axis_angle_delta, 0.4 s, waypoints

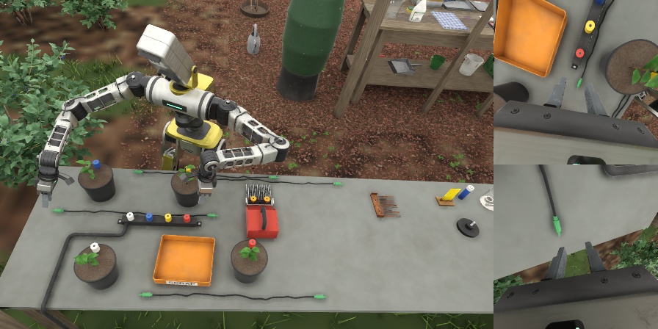R 617 -342 93, 43 -10 -90, 81 49 33, 36. L 405 263 203, 13 -13 -98, -87 -49 -5, 36. Base. Camera 1066 605 1295, -63 -16 -76, -35 93 9

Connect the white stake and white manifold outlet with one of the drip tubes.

right position: -1.8 1.4 -3.8; rotation: -0.55 0.71 -0.45 21.7
left position: -4.5 2.9 -15.1; rotation: 0.77 0.51 -0.39 20.2
base: 0.0 0.0 0.0
